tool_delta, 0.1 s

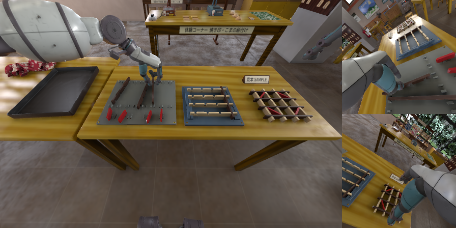R 465 178 321, 0 100 0, 4 0 100, 119, tips 21 -14 152, 30 130 154, 6 130 155. L -89 360 486, 1 100 1, -98 1 -21, 3, tips 21 -41 153, 24 -76 155, 9 -54 93. Base. Head 3 52. Camera 418, 0 79 61, 100 0 0

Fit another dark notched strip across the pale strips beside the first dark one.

R499501500t500500500i500500500m500500500 L495507506499500500501t499500500i500500499m500501499 B500500500
